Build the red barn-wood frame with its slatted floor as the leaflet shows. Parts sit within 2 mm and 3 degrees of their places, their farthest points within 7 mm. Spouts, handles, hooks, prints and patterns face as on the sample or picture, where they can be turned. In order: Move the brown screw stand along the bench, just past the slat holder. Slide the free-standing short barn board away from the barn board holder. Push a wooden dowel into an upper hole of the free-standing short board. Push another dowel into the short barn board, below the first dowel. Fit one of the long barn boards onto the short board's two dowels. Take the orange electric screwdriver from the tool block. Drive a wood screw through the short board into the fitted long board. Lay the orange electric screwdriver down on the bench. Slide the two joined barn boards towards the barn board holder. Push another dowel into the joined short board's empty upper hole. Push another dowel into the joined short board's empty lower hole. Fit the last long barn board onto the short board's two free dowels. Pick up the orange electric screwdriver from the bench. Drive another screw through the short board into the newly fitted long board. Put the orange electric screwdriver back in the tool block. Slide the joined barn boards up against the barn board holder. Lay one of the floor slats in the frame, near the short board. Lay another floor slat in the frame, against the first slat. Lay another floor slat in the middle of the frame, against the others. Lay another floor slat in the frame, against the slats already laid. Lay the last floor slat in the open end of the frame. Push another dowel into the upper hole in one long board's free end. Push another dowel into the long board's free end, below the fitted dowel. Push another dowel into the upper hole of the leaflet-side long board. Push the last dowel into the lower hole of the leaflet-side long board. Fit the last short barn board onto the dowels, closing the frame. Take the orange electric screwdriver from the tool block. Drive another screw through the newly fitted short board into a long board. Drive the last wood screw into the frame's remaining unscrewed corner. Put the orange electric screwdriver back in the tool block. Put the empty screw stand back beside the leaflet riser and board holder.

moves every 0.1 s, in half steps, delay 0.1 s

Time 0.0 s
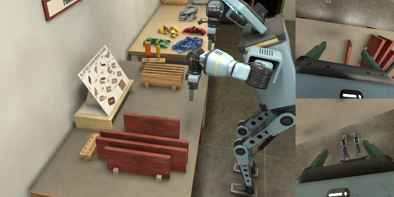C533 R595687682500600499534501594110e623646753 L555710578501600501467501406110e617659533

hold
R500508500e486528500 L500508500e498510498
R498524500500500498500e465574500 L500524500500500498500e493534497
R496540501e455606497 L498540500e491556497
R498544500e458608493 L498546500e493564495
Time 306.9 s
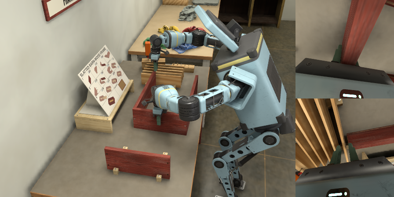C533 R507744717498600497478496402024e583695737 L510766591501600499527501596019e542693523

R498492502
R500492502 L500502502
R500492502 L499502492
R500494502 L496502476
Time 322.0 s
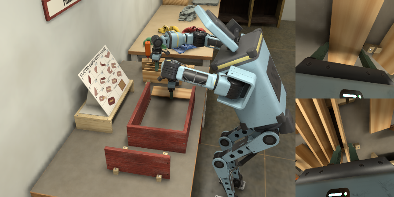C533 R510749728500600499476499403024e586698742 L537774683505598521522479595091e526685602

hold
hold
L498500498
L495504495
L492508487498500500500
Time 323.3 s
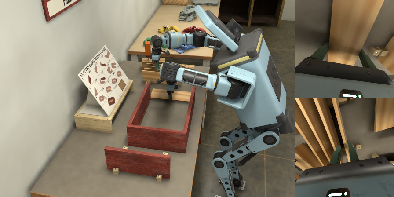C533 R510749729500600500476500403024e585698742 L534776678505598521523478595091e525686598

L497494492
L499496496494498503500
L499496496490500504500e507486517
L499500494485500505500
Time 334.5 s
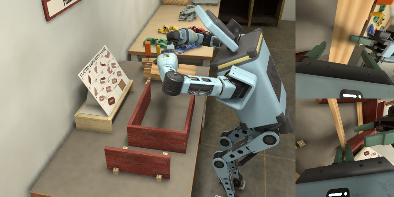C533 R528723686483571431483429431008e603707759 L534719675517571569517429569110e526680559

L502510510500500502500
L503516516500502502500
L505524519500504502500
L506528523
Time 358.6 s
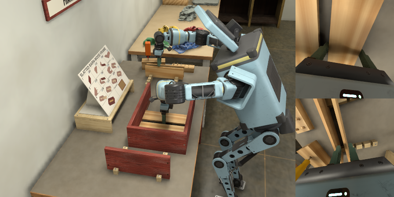C533 R514750748500600500475500403024e592699749 L520778617500600500524500597091e527688548

L496500476e512514472
L497500484
L498500490
hold
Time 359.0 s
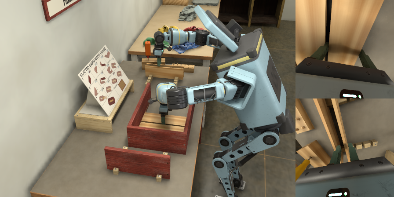C533 R514750748500600500475500403024e592699749 L519778612500600500524500597091e529691542

hold
hold
R502510498
R504522497
R504532499
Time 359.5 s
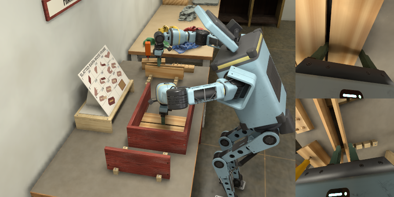C533 R514750748500600500476500403024e592699749 L519778612500600500524500597091e530691542

R502536500
R502538500
R502534500
R500524500
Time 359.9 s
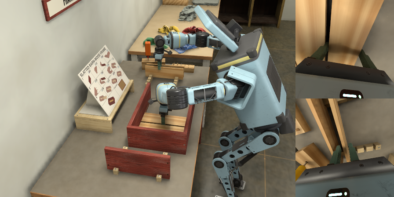C533 R515758748500600500475500403024e592703750 L519778612500600500524500597091e530691542

R500514500
hold
R500502500
R500500500500500500476
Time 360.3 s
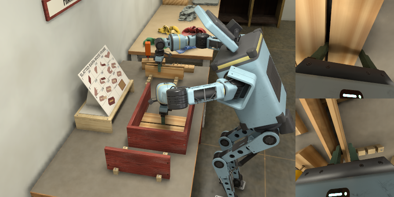C533 R515762748500600500475500403024e592705750 L519778612500600499524501597091e530691542

hold
hold
hold
hold
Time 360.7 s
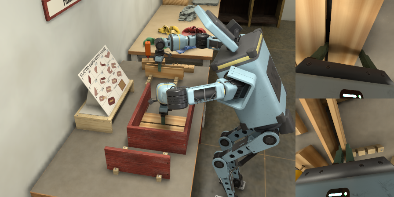C533 R515762748500600500475500403008e592705750 L519778612500600500524500597091e530691542

hold
R500492500 L502500500500498500510
R500480500 L502498500
R500460498 L502484502
R501444494498500502500 L500466502500500500509
R506438473490500504500e508470511 L502442510504500499500
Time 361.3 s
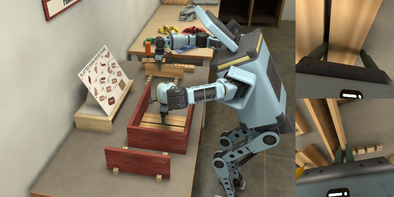C533 R515758748500600500475500403008e592704750 L520777612500600500524500597101e530691542

R500498500500500500500 L500500500500500500500
L500502502
hold
hold
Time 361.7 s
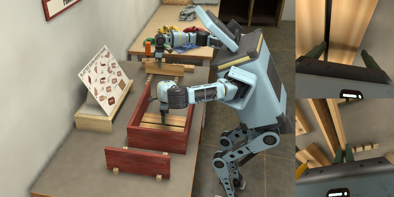C533 R515754747499600500475500403008e593702750 L520775613500600500524500597110e530690542

hold
R502496498 L500498500
R502486498 L500486500
R503470491496500501500 L500470502
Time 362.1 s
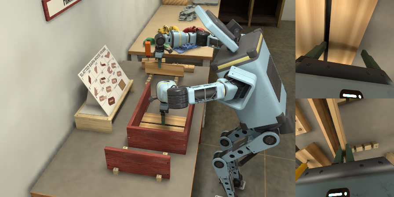C533 R515754747499600500475500403008e593701751 L520774613500600500524500597110e530690542

R508460462486500502500 L504450513506500499500
R515460431475500506500 L509438531512500498500
R520460412469500507500 L513434557519500495500
R523460405466500505500 L517432580527500494500e496480515
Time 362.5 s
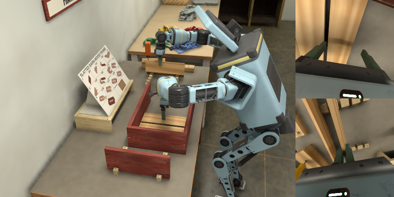C533 R517746739496599490476490404008e595700753 L521765616501600504524496597110e531687540

R521460405464498506500 L518434588531500493500e495484517
R521458403465498508500 L520434588533500493500e495484519
R523458403465500508500 L520434588533500493500e493492519
R523456403465500508500 L521432590533500493500e492492524
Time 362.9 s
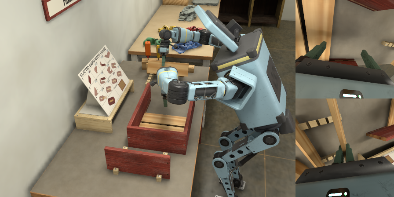C533 R521737718491593466478464409008e599702757 L525750634506596526523473594110e530683544

R521458405465500508500 L521432590531500493500
R521458407465498508500 L518432588531500493500
R519462418469498507500 L518432586533500493500
R515468433474500504500 L520434584533500493500
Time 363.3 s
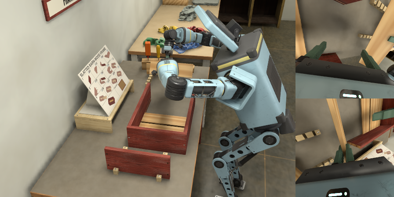C533 R526728698486581443481441421008e602707758 L530735654511587548520450584110e528681550

R511478454482500503500 L516440576527500494500
R505486471488500502500 L515448565523500494500
R502494488 L509464545518500497500
R501498496498500500500 L506478525512500498500e500492510
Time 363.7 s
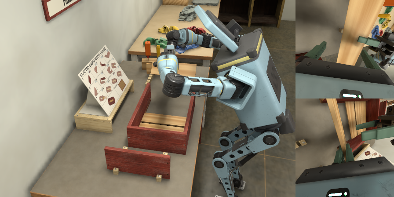C533 R529723687483572432483430430008e602710758 L534722671516574565517433572110e526681557

Re503494504 L502490510e499494504
hold
L500500500
hold
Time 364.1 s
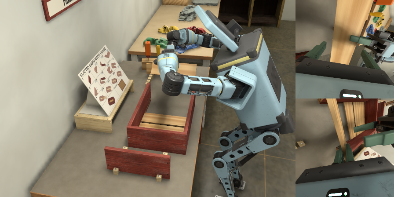C533 R529722686483571432483430431008e602709758 L534719674516571569517429569110e526681559

hold
L500504502
L501508506
L504514513
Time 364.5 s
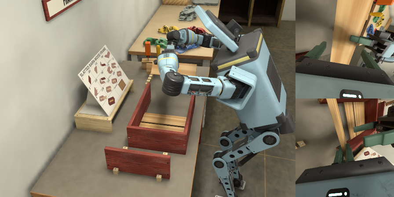C533 R529723686483571432483430431008e602709758 L535719675516570569517429569110e526681559

L505518519
L506524523500502500500
L506526525
L508526523
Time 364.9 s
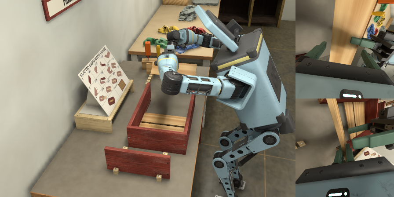C533 R529723686483571432483430431008e602709758 L536724679517570569517429568110e525682563

L505522519
L504514513
L501508508500500498500
L501504504
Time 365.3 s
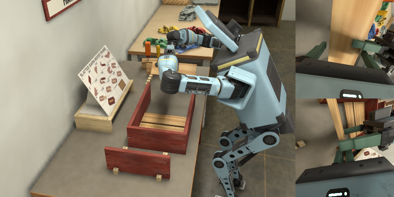C533 R529723686483571432483430431008e602709758 L537728683517570569517429568110e524683567

hold
hold
L500500500500500500467
hold
hold
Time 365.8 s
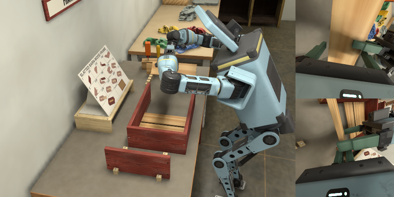C533 R529723686483571432483430431008e602709758 L537728683518570569517429568107e523684568

hold
R500500500500500500516
hold
hold
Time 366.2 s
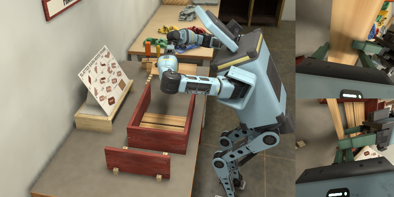C533 R529723686483571432483430431014e602709758 L537728683518570569517429568091e523684568

hold
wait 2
R502490510
R504480524
R505472544504500499500
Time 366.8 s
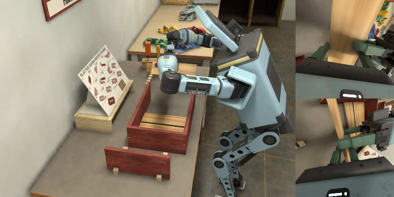C533 R529722687483571432483430431024e602709759 L537728683518570569517429568091e523684568

R504474560508500499500
R496500574518500497500
R486532585525500494500e503478504 L500502500
R481548592531500491500 L500512498496500503500
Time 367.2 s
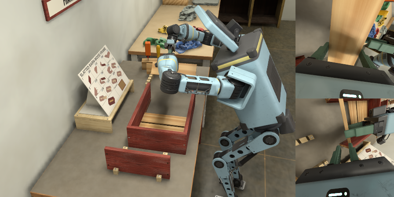C533 R529718699484576437482435426024e604706761 L537728683518570569517429568091e523684568

R479552597533500491500 L500526498490500504500
R479554595533500493500 L500548498482500503500
R479554595533500493500 L498570498477500506500
R479554595535500492500 L497592496469500507500e499494555
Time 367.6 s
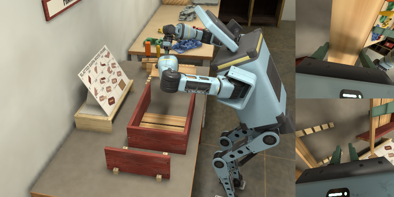C533 R525729720490589456479455413024e603702760 L537734683516576563518434573091e523684571

R479552595535500492500e484484486 L497602494465498508500
R479550597533500493500 L497606494463498508500
R479548593534502495500 L497604494463500510500
R481544582530502495500 L497594492467500509500
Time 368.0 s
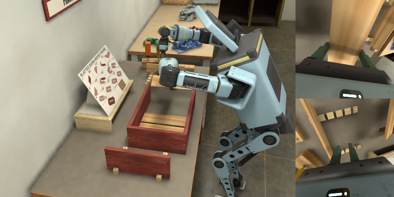C533 R521741741496598480477479405024e599700757 L536756682511590542521456588091e523684584

R485536567526500496500 L497578494473498506500
R489526546518500497500 L497554496481498505500
R494516527512500498500 L498530498488500504500
R498506512 L500512498
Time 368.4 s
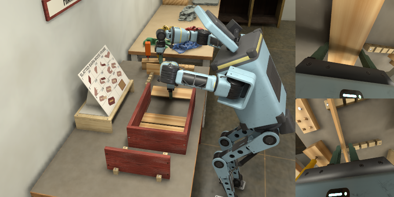C533 R517749756500600498475498403024e595701753 L535773681505597522522477595091e524689597

hold
hold
hold
L499502496
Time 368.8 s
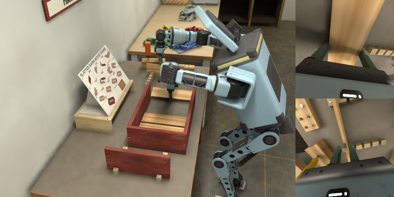C533 R517749758500600500476500403024e594701752 L535775680505598520523479595091e525689599

L499506492
L500508488498500500500
L499508484
L497506484
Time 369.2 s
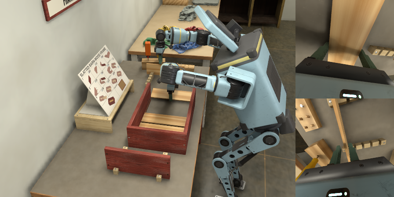C533 R517749758500600500476500403024e594701752 L535776679505598520523480595091e524690598

L496502487
L496500488
L499498492
L499496494
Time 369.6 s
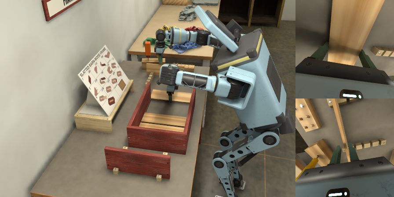C533 R517750758500600500476500403024e594701752 L535777676505598520523479595091e524690595

L499494494
L497494494
L499494496496500501500
L499498496492502501500
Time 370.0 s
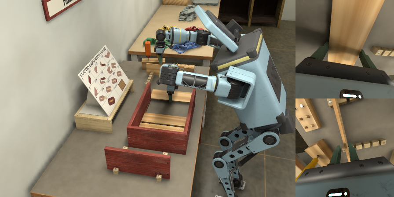C533 R517750758500600500476500403024e594701752 L534776675505598520522480595091e524689594

R500500500 L499502496487502504500
L499504494483500505500
L499506494481500505500
R500500500 L499506494483500505500
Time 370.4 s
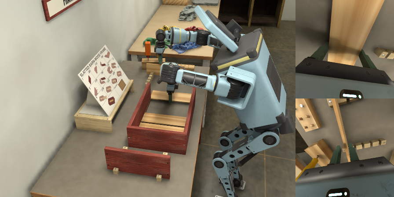C533 R517750758500600500476500403024e594701752 L534777674503600509523490597091e525689599

L499506496487500504500
L500504498490500502500e507494519
L500504498494500501500
hold
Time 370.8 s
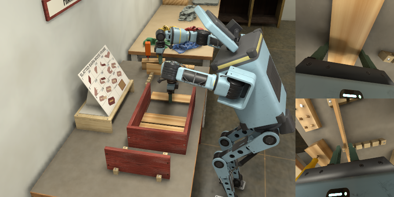C533 R517750758500600500476500403024e594701752 L534778673500600500524500597091e526688604

hold
L500500500
hold
L500500498
L499500492
L495500483
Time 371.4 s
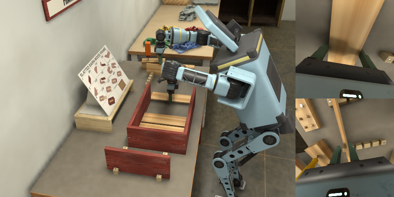C533 R517750758500600500476500403024e594701752 L534778673500600499524501597091e527688605

L493500467
L490500453
L486500437
L484502428
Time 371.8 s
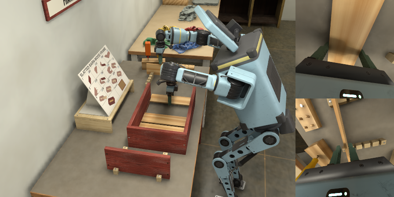C533 R517750758500600500476500403024e594701752 L532778665500600499523500597091e525687599

L484502426
L484500428e496486438
L485500435e499484445
L487502447
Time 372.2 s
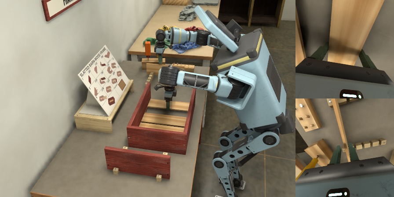C533 R517750758500600500476500403024e594701752 L528778649500600500523500597091e523684584

L491502459
L492500465
L493500469
L493500471e500510474
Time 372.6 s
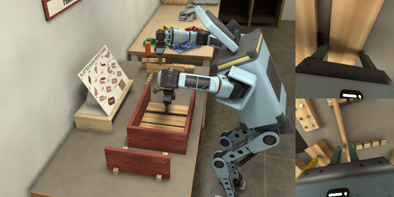C533 R517750758500600500476500403024e594701752 L526778640500600500523500597091e523683575

L494502475498500500500e499516472
L495502481e500516474
L497500484
L498502490
